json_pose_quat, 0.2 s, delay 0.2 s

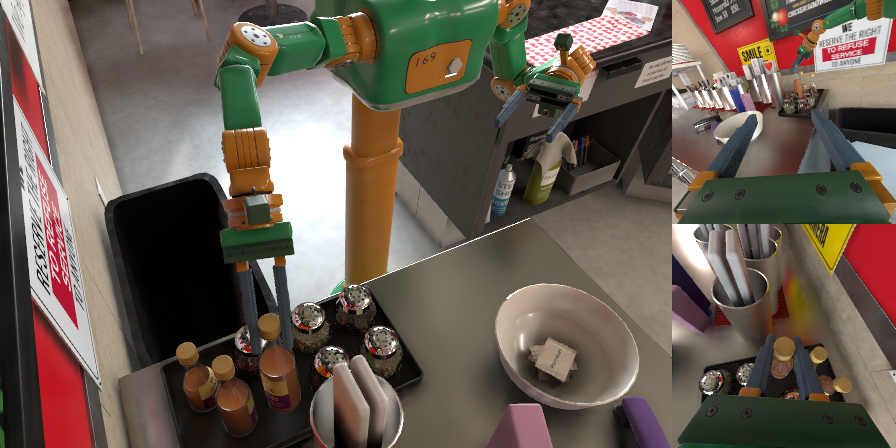R 523 -482 209, 72 -20 -67, -28 -96 -2, 25. L 323 54 213, 46 -89 -7, -89 -45 -12, 80. Camera 851 -549 760, -62 29 -73, 43 90 -1
{"right": {"position": [0.523, -0.482, 0.209], "rotation": [0.049, 0.904, -0.132, 0.404], "gripper": 0.025}, "left": {"position": [0.323, 0.054, 0.213], "rotation": [0.320, 0.602, -0.417, 0.601], "gripper": 0.080}}

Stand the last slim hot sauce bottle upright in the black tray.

{"right": {"position": [0.522, -0.481, 0.183], "rotation": [0.048, 0.906, -0.132, 0.399], "gripper": 0.000}, "left": {"position": [0.322, 0.055, 0.213], "rotation": [0.320, 0.601, -0.417, 0.602]}}
